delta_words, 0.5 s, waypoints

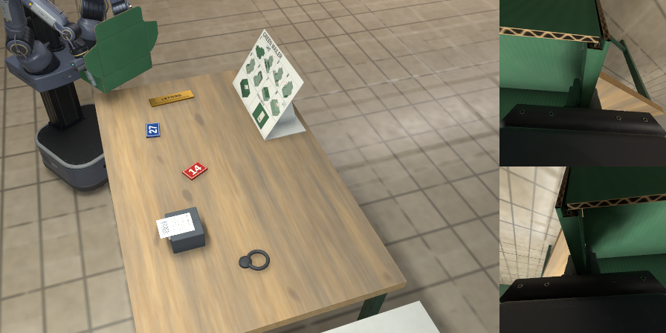R -634 1236 1695, 32 91 -27, 64 0 77, 9. L -466 1237 1894, 32 91 -27, 64 0 76, 9. Base. Camera 1350, 2 72 70, 100 -3 0

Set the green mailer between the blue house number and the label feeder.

R left 1 tipaway 0 close 9 L left 1 near 1 tipaway 0 close 9 B493387533
